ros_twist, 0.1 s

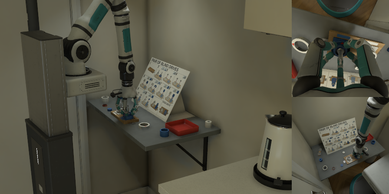R 371 53 51, 0 0 -100, 73 69 0, 40, tips 0 -28 146, 27 -9 145, 16 22 145, -17 23 145, -27 -9 145. Base. Camera -678 -1673 792, 53 79 -31, 83 -56 -1

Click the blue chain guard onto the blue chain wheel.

twist: {linear: {x: -0.001, y: 0.000, z: -0.030}, angular: {x: 0.00, y: 0.00, z: 0.00}}
gripper: {position: 0.046}
thumb: {thumb_x: 0.000, thumb_y: 0.000, thumb_z: 0.000}
index: {index_x: 0.000, index_y: 0.000, index_z: 0.000}
middle: {middle_x: 0.000, middle_y: 0.000, middle_z: 0.000}
ring: {ring_x: 0.000, ring_y: 0.000, ring_z: 0.000}
little: {little_x: 0.002, little_y: -0.003, little_z: -0.010}
cmd_vel: {linear: {x: 0.000, y: 0.000}, angular: {z: 0.00}}
